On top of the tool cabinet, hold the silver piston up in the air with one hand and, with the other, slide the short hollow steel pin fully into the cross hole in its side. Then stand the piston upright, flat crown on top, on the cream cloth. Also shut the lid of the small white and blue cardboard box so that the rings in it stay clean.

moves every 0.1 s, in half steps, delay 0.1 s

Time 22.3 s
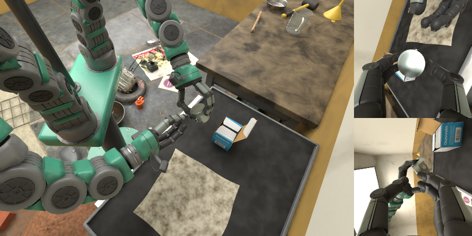C557 R503615317576504565497600497017t500482646i512517647m488516647e414561284 L518622331538561430426565517042t500530645i512471646m488471646e453546417

hold
R519510499
R538520498
R548524498
R544522500
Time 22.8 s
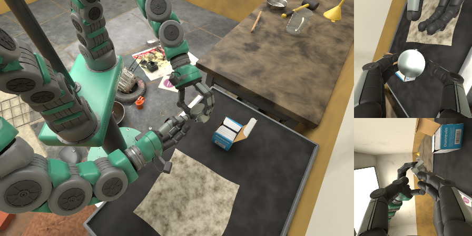C557 R507616317575504566497600497017t500482646i512517647m488517647e418563282 L518622331538561430426565517042t500530645i512471646m488471646e453546417

R535516504
R525510507
R513504508
R506500505
R504500505
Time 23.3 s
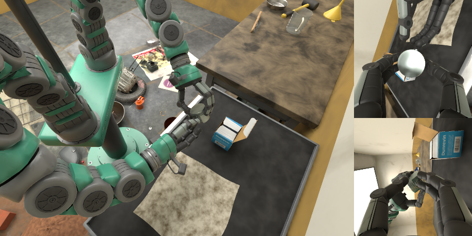C557 R515620318575504566497600497017t500482646i512517647m488517647e424567279 L518622331538561430426565517042t500530645i512471646m488471646e453546417

R501502504
hold
R500502503
R501502504
R499502506
